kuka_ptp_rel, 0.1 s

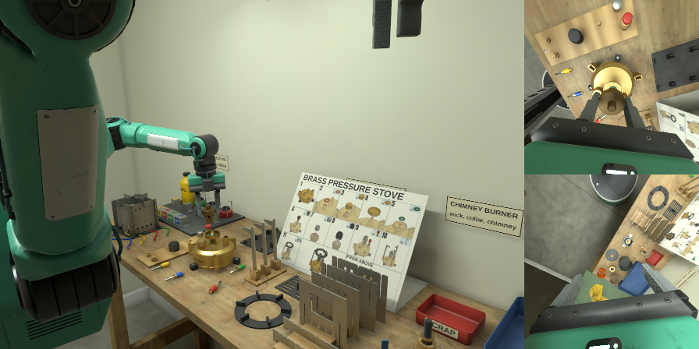R joints 2 147 6 66 -37 115 -149, 402 -533 602, 0 0 -100, 65 76 0, 110. L joints 113 48 -107 115 -76 84 134, 515 211 169, 0 0 -100, 94 -34 0, 45. Torso joints 602. Base. Camera 36 -802 548, 55 80 -23, 82 -57 -4

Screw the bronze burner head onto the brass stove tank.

R: PTP_REL {A1 0.04, A2 0.01, A3 0.00, A4 0.05, A5 0.01, A6 -0.01, A7 0.03}
L: PTP_REL {A1 -0.46, A2 -0.16, A3 -0.15, A4 0.02, A5 -0.26, A6 -0.49, A7 1.15}
L: GRIP(34.8)
